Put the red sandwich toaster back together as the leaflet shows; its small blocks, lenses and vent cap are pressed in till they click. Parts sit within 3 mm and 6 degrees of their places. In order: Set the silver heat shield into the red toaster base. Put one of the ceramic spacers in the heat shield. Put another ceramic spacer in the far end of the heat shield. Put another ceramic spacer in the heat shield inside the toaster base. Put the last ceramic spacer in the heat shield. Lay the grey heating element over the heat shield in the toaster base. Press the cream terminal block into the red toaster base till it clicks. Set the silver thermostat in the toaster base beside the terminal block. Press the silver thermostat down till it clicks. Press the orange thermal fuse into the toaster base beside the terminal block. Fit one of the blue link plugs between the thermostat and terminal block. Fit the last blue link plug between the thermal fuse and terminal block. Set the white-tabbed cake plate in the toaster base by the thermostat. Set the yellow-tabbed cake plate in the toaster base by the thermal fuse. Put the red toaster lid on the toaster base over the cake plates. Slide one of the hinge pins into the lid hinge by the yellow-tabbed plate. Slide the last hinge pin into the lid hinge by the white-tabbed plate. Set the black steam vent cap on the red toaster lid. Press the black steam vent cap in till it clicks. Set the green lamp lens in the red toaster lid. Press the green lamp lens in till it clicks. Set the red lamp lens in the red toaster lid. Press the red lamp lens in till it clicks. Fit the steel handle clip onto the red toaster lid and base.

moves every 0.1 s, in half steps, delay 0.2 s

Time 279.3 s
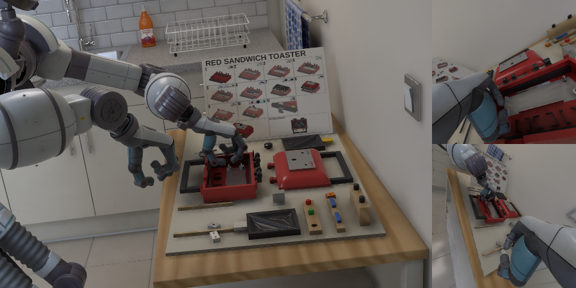C520 R450639571500600500576500564003t524541634i527575635m509554593e341578486 L489673676511599503404511475003t524459633i526425636m509446593e426630779

L577478438500508504500
L585492434500508502500e547488431
L585498432500508500500e545486431
L585498432500508500500e541486429
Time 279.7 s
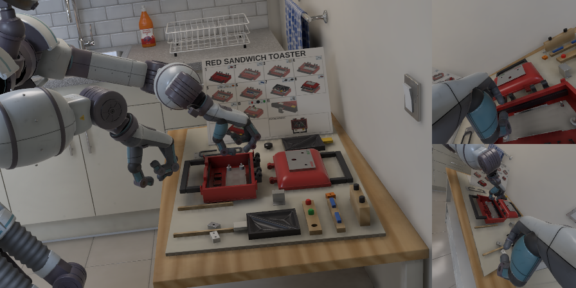C520 R450639571500600500576500564003t524541634i527575635m509554593e341578486 L500664667508600502403509479009t524463634i526421636m509446593e435627770

L585500434500508502500e538488427
L585500434498508502500e534488424
L585500432498508500500e532488422
L585500432498508500500e530486420
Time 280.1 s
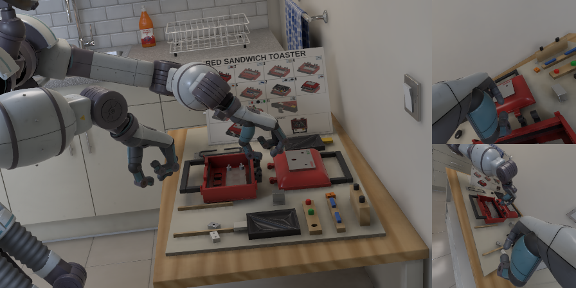C520 R450639571500600500576500564003t524541634i527575635m509554593e341578486 L519664653506600503401506485009t524463634i526421636m509446593e444623754

L585502432498508500500e528484416
L587500432498508500500e525480412
L585500432498508500500e521478407
L585500432498508498500e517476401
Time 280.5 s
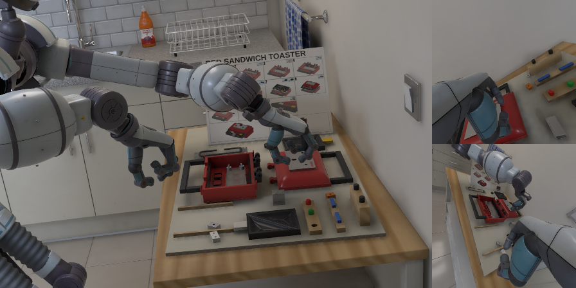C520 R450639571500600500576500564003t524541634i527575635m509554593e341578486 L537664638504600501401504490009t524463634i526421636m509446593e451620735

L585504434500508498500e514474393
L585508434500508500500e507472382
L575530439498508500500e503470386
L562546450498506498500e498464396
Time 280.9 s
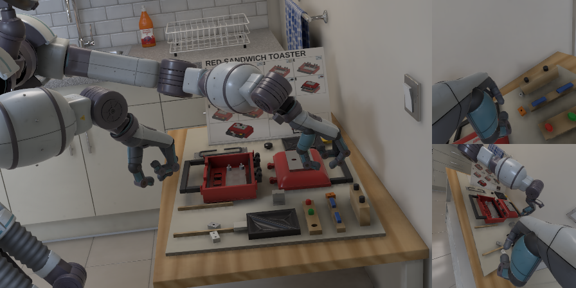C520 R450639571500600500576500564003t524541634i527575635m509554593e341578486 L555664624502600501400502496009t524463634i526421636m509446593e456614713

L540552473e495476429
L521542490e493496463
L506528500
hold
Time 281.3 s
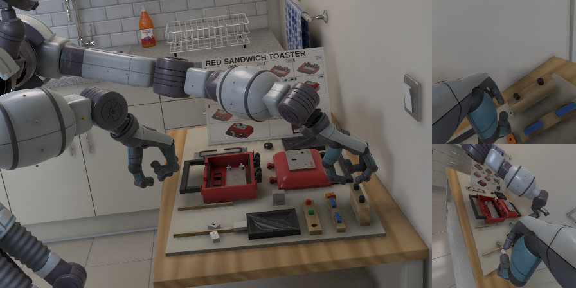C520 R450639571500600500576500564003t524541634i527575635m509554593e341578486 L568672613500600501400500501009t524463634i526421636m509446593e455607690

hold
hold
hold
L500502500
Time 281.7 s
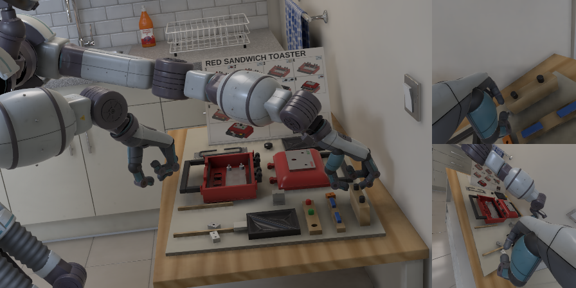C520 R450639571500600500576500564003t524541634i527575635m509554593e341578486 L569676613501600500400501501009t524463634i526421636m509446593e455608689

hold
L502502500
hold
hold
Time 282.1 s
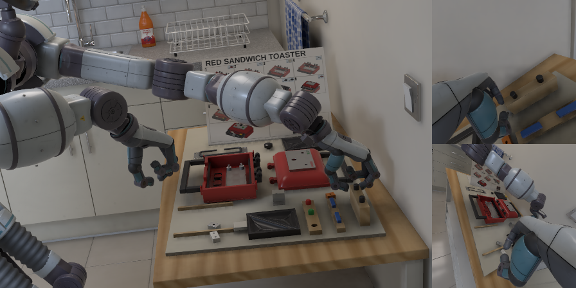C520 R450639571500600500576500564003t524541634i527575635m509554593e341578486 L569676613502600500400502501009t524463634i526421636m509446593e455608689

hold
L498512500
L498522500
L500526500
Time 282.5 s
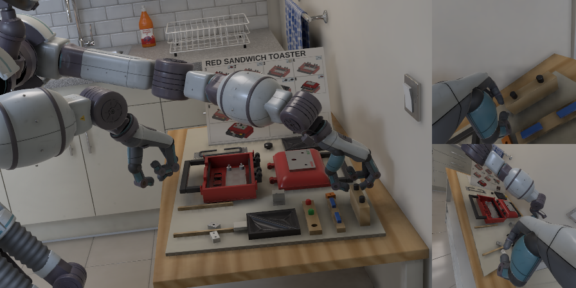C520 R450639571500600500576500564003t524541634i527575635m509554593e341578486 L569676613502600500400502501009t524463634i526421636m509446593e455608688

L500522498
L500514498
hold
hold
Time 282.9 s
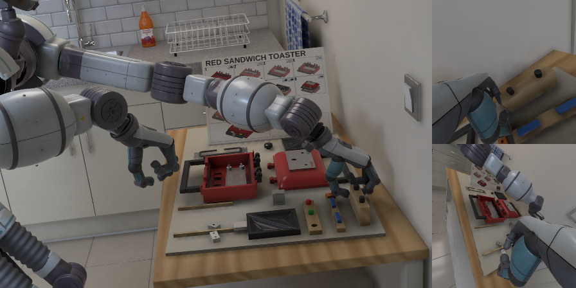C520 R450639571500600500576500564003t524541634i527575635m509554593e341578486 L569681613501600500400501501009t524463634i526421636m509446593e454610687

hold
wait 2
Lt500494500i500504500
Lt500493500i500506500
hold
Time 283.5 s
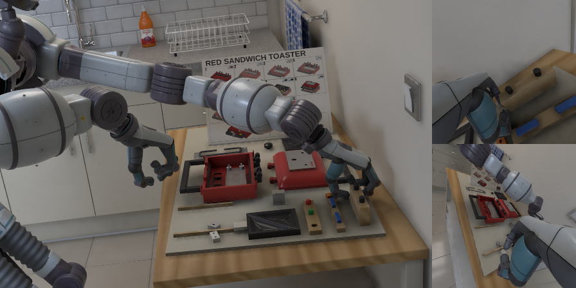C520 R450639571500600500576500564003t524541634i527575635m509554593e341578486 L569681613502600500400502501009t524463634i526421636m509446593e454610686

Lt500497500i501506500
Lt500498500i501506500
Lt500502499i500501499
Lt500500498i500502498m500500498
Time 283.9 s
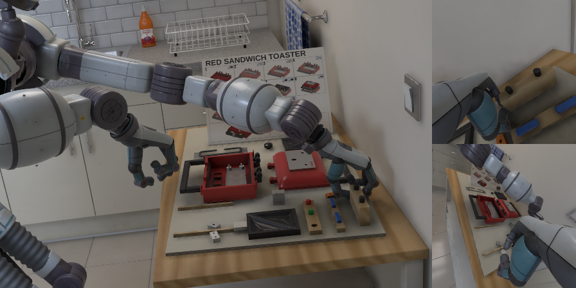C520 R450639571500600500576500564003t524541634i527575635m509554593e341578486 L569681613502600500400502501000t524456634i527427636m509446593e454610686

Lm500501496
L500500500t501497499i501503499
L500498500m500500496
L500496500m500500496
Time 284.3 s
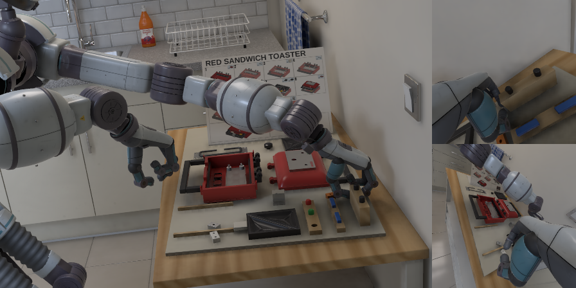C520 R450639571500600500576500564003t524541634i527575635m509554593e341578486 L569681613502600500400502501000t524457632i527429635m509446591e454610686

L500496500i500502499m500500496
L500492500t500497499m500500497
L500486500m500499498
L500476500
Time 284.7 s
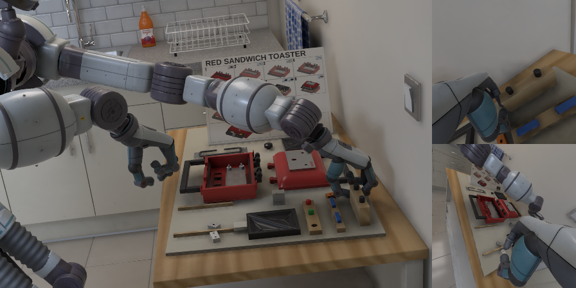C520 R450639571500600500576500564003t524541634i527575635m509554593e341578486 L569681613502600500400502501000t524457633i528429635m509446586e454610687

L500468500
L496454502
L488438503e515464537
L473440510500508500500e519466568
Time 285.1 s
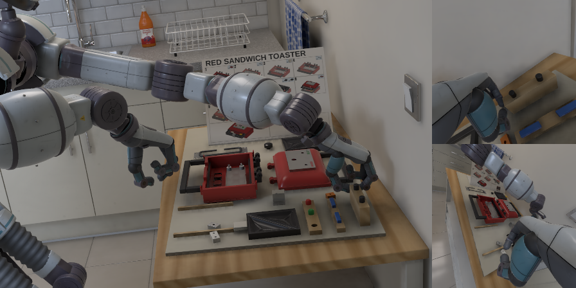C520 R450639571500600500576500564003t524541634i527575635m509554593e341578486 L569676613502600500400502501000t524457633i527429635m509446584e455608688

L451456516498518498500e515488599
L430480525498526498500e507510621
L418488528496532498500e498514630
L409498531496536498500e490518628
